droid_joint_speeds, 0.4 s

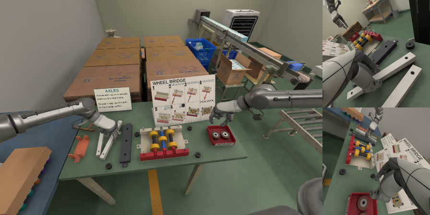R joints 62 97 -84 126 101 -27 -24, 501 -374 152, 0 0 -100, 56 83 0, 19, tips 15 26 134, 16 76 135, 7 47 80, -10 43 71. L joints 63 52 -77 88 116 -58 -75, 599 187 31, 0 0 -100, 33 94 0, 15, tips 16 -35 134, 26 -65 135, 6 -66 135, -11 -44 66. Torso joints 801. Base. Camera 138 -16 665, 71 -13 -69, -18 -98 0

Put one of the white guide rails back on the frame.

[0.00, 0.00, 0.00, 0.00, 0.01, -0.01, -0.01, 0.82, 0.000, 0.000, 0.000, 0.000, 0.000, 0.000, 0.000, 0.000, 0.000, 0.000, 0.000, 0.000, 0.29, 0.23, -0.06, 0.46, -0.05, 0.24, 0.74, 1.00, 0.000, 0.000, 0.000, 0.000, 0.000, 0.000, 0.000, 0.000, 0.000, 0.000, -0.003, -0.009, -0.003, 0.000, 0.000, 0.000]
